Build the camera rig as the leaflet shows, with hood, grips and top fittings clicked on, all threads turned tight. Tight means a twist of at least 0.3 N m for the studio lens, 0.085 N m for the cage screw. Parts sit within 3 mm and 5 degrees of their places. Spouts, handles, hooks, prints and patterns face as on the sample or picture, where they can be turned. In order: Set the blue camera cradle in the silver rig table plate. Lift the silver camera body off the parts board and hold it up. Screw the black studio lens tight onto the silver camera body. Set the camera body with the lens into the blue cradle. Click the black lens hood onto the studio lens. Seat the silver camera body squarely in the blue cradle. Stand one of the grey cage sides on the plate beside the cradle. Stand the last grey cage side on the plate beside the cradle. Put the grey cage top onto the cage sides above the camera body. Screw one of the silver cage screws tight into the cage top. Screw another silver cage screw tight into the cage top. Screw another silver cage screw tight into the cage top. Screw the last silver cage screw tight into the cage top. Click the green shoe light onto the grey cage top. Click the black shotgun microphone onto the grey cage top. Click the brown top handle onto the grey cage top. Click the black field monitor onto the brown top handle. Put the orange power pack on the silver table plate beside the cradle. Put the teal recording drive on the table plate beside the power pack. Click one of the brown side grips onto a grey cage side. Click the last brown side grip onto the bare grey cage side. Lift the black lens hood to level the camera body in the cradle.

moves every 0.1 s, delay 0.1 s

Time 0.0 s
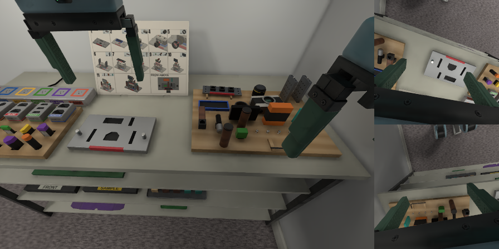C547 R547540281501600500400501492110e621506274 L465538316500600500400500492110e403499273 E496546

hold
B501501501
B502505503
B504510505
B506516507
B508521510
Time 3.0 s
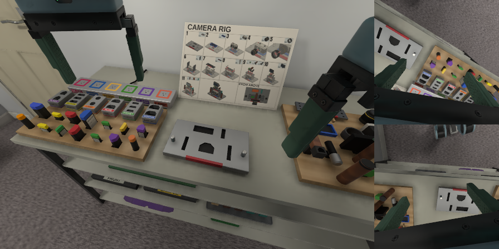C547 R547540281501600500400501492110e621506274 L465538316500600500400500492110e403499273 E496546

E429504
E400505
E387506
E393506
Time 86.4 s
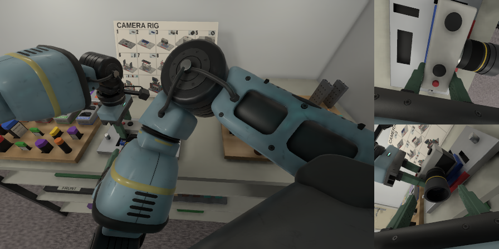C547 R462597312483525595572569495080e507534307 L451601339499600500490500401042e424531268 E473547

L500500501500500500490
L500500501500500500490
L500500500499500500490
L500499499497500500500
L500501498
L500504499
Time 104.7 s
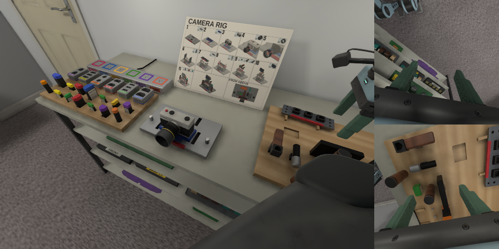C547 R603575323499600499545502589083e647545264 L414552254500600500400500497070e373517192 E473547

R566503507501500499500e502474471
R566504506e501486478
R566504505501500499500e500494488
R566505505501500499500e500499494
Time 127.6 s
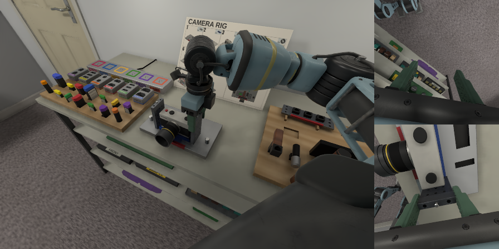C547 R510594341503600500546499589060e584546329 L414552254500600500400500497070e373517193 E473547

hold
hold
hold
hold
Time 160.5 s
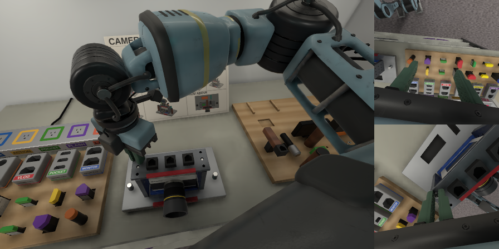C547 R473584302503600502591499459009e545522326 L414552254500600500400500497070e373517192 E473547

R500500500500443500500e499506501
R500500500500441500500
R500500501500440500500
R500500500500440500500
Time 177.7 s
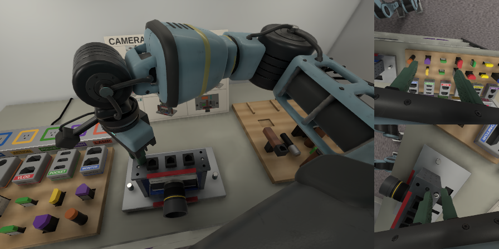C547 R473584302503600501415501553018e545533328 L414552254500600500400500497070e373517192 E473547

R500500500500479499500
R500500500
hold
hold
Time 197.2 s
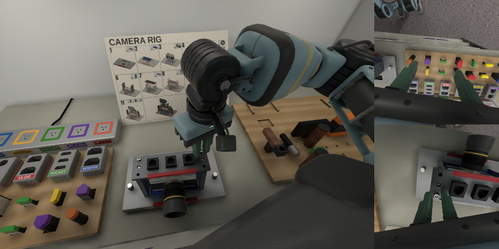C547 R511584307503600501421503439018e583540329 L414553255500600500400500497070e373517192 E473547

R500500500499455500500
R500500500500474500500
hold
hold
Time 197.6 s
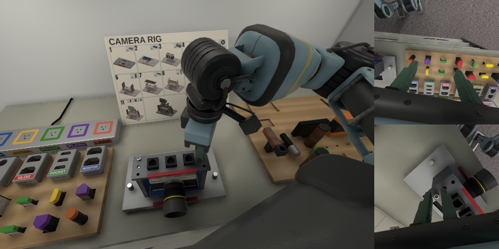C547 R511584307503600500472501404018e583541329 L414553254500600500400500497070e373517192 E473547

R500500500500503500483
R500500500500519500500
R500500500500538500500
R500500500500551500500e503496500
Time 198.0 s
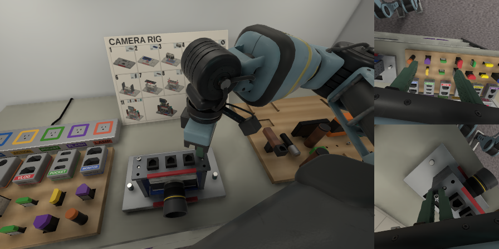C547 R511584307503600501468502405009e583541329 L414553254500600500400500497070e373517192 E473547

R500500500501557500500
R500500500501560500500
R500500500500559500500e501493499
R500500500500559500500
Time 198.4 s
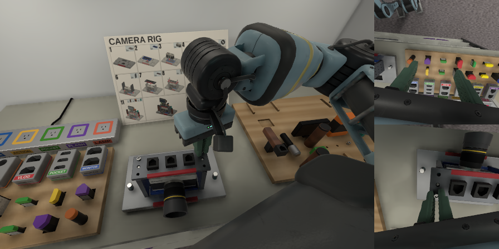C547 R511584307503600501407503464009e583539329 L414552254500600500400500497070e373517192 E473547

R500500500501560500500
R500500500501561500500
R500500500501560500500e501496500
R500500500500560500500
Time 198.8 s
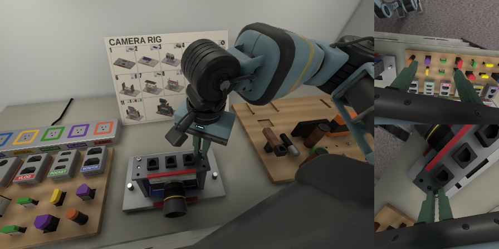C547 R511584307503600501413502549009e583538329 L414553255500600500400500497070e373517192 E473547

R500500500500560500500
R500500500501560500500e500492499
R500500500501560500500
R500500500501560500500
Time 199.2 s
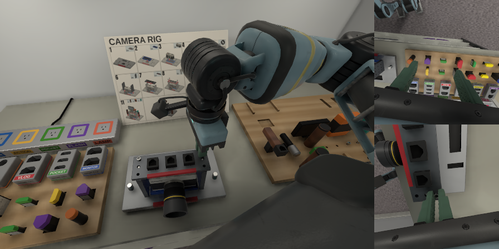C547 R511584307503600501483500599009e584536329 L414553255500600500400500497070e373517192 E473547

R500500500500560500500
R500500500500561500500e500493499
R500500500501560500500
R500500500501560500500
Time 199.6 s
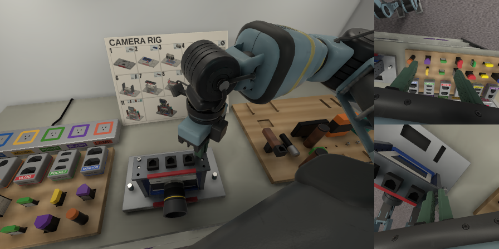C547 R511585307503600500566498575009e584534328 L414553255500600500400500497070e373517192 E473547

R500500500501560500500
R500500500500559500500e500494500
R500499500500559500500
R500499500501555500500
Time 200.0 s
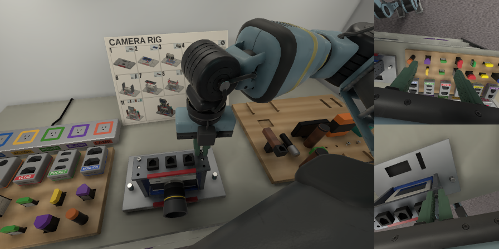C547 R511584307503600501600497496009e584532328 L414553255500600500400500497070e373517192 E473547

R500500500501543500500
R500500500500508500500e500496499
R500499500500473500510
R500499500500452500508
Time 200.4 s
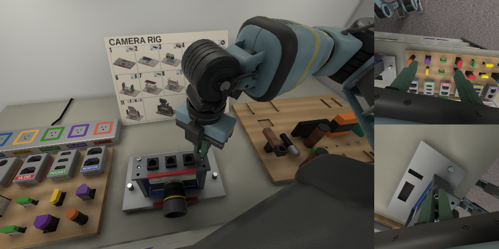C547 R511584307503600501584498446009e584530328 L414553254500600500400500497070e373517192 E473547

R500500500499443500500
R500501500499441500500e499504501
R500500500500440500500
R500500500500440500500
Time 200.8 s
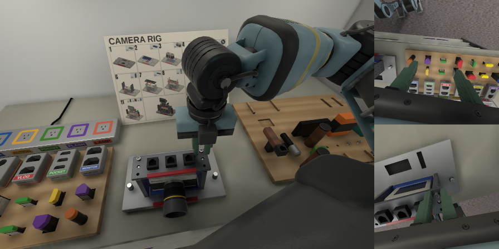C547 R511584307503600500598498522017e584532328 L414552254500600500400500497070e373517192 E473547

R500500500500440500500e500506501
R500500500500440500500
R500500500500441500500e499502500
R500500500500440500500
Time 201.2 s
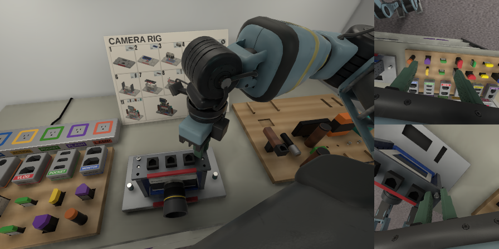C547 R511583307503600501545498589017e584534328 L414552254500600500400500497070e373517192 E473547

R500500500499440500500
R500501500499440500500
R500500500500441500500e501503501
R500500500500440500500
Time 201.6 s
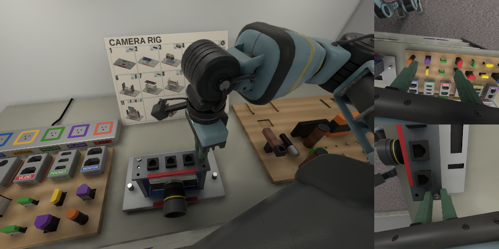C547 R511584307502600500459501591017e584537329 L414553255500600500400500497070e373517192 E473547

R500499500500440500500
R500499500500440500500e500503500
R501501500500440500500
R500500500500440500500e500503500
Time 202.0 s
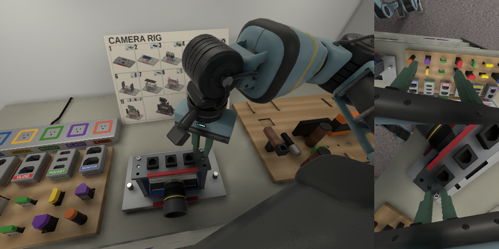C547 R511583307502600501403502525017e584538329 L414552254500600500400500497070e373516192 E473547

R500501500499440499500
R500499500500440499500e499502501
R500500500500441500500
R500500500500446500500
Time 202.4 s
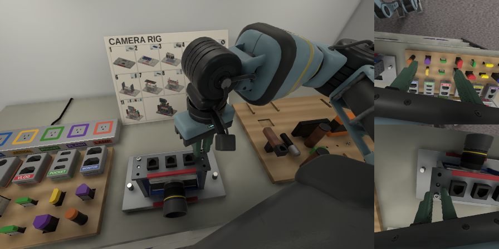C547 R511583307503600501419503441017e583539329 L414552254500600500400500497070e373517192 E473547

R500500500500454500500e501502500
R500500500500471500500
hold
hold
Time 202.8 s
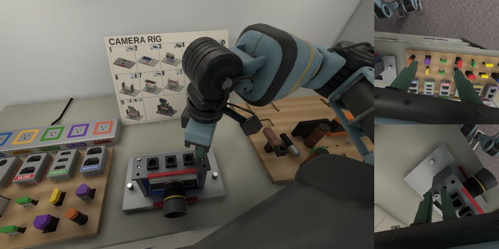C547 R511584307502600501472502404017e583541329 L414552255500600500400500497070e373517192 E473547

hold
R500500500500519500483
R500500500500539500500
R500500500500551500500e501496500
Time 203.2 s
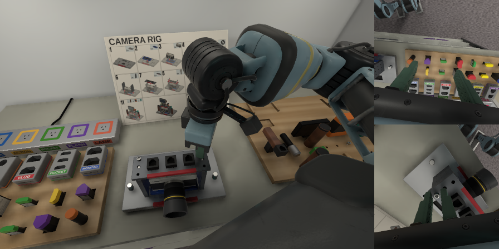C547 R511584307502600501463502407016e583541329 L414553254500600500400500497070e373517192 E473547

R500500500500557500500
R500500500500560500500
R500500500500560500500e500493499
R500500500500560500500
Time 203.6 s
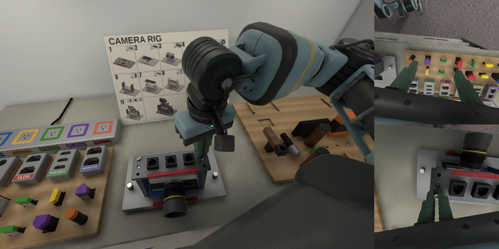C547 R511583307503600501407503463008e583539329 L414552254500600500400500497070e373517192 E473547

R500500501500560500500
R500500501500560500500
R500500500501561500500e501496500
R500500500501560500500
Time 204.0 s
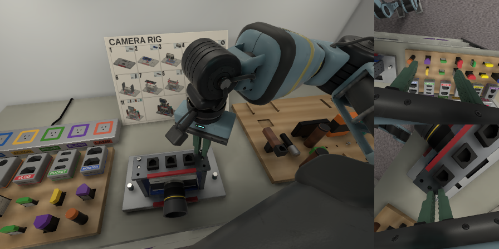C547 R511584307503600500408502539008e584538329 L414553255500600500400500497070e373517192 E473547

R500500500500560500500e500494499
R500500500500560500500
R500500500501560500500
R500500500501560500500e499494499
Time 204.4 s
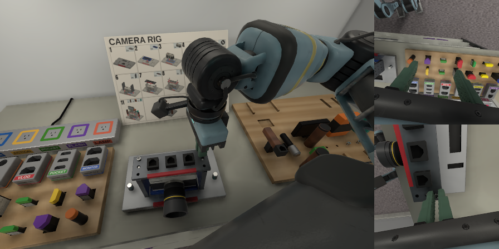C547 R511584307502600500483500599008e584536329 L414552255500600500400500497070e373517192 E473547

R500500500500560500500
R500500500500560500500
R500500500500560500500e501495500
R500500499500560499500
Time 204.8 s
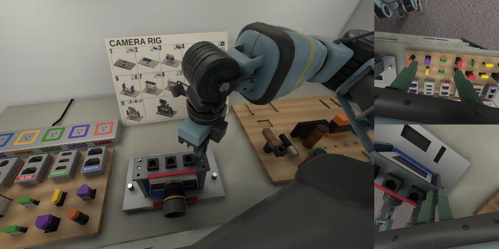C547 R511585308502600500566498575008e584535329 L414554255500600500400500497070e373517192 E473547

R500500499500560499500
R500500500500559500500e501494499
R500500500500559500500
R500500500500555500500
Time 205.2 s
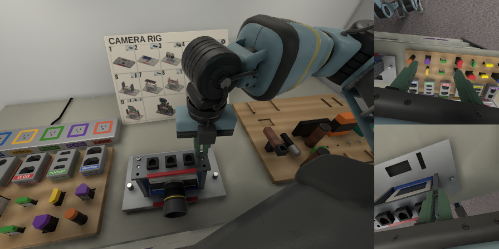C547 R511584307502600500600498496008e584531328 L414552254500600500400500497070e373517192 E473547

R500500500500544500500e500496499
R500500500500509500500
R500500499500473500510
R500500499500451500509e498504501
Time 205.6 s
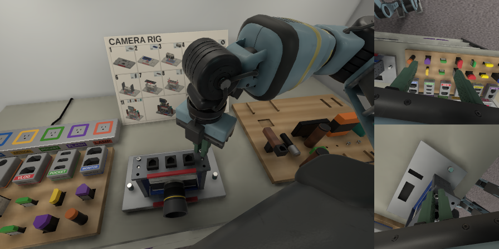C547 R511584307502600501584498445008e585530328 L414553254500600500400500497070e373517192 E473547

R500500500500442500500
R500500501500441500500e499502501
R500500501500441500500
R500499500500440500500
